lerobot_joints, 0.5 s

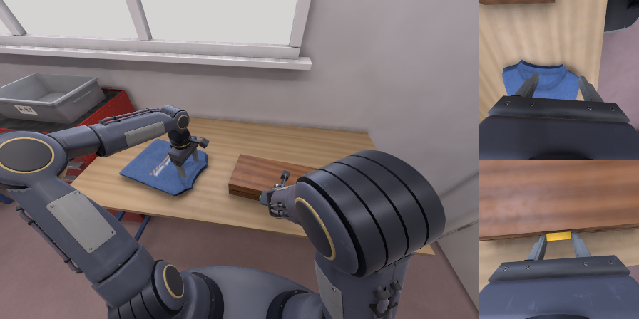R joints -68 43 -45 129 -74 8 110, 421 -78 865, 53 -7 -85, -13 -99 0, 50. L joints 37 31 50 93 -44 75 -79, 474 271 952, 0 0 -100, -97 23 0, 80. Torso joints 466. Base. Head 8 47. Camera 52 12 1480, 67 9 -73, 14 -99 0
{"right_j1.pos": -68.1, "right_j2.pos": 42.6, "right_j3.pos": -44.9, "right_j4.pos": 129.1, "right_j5.pos": -74.4, "right_j6.pos": 8.3, "right_j7.pos": 110.5, "right_grip.pos": 45, "left_j1.pos": 36.8, "left_j2.pos": 30.7, "left_j3.pos": 49.7, "left_j4.pos": 93.1, "left_j5.pos": -44.3, "left_j6.pos": 75.3, "left_j7.pos": -78.6, "left_grip.pos": 73, "t1.pos": 466.3, "forward.pos": 0.0, "left.pos": 0.0, "turn_left.pos": 0.0, "pan.pos": 8.0, "tilt.pos": 46.9}

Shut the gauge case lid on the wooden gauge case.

{"right_j1.pos": -70.4, "right_j2.pos": 47.1, "right_j3.pos": -48.0, "right_j4.pos": 129.1, "right_j5.pos": -77.1, "right_j6.pos": 4.4, "right_j7.pos": 115.9, "right_grip.pos": 36, "left_j1.pos": 36.8, "left_j2.pos": 30.8, "left_j3.pos": 49.7, "left_j4.pos": 93.1, "left_j5.pos": -44.3, "left_j6.pos": 75.2, "left_j7.pos": -78.6, "left_grip.pos": 73, "t1.pos": 466.8, "forward.pos": -0.1, "left.pos": -0.1, "turn_left.pos": 0.0, "pan.pos": 8.1, "tilt.pos": 47.0}
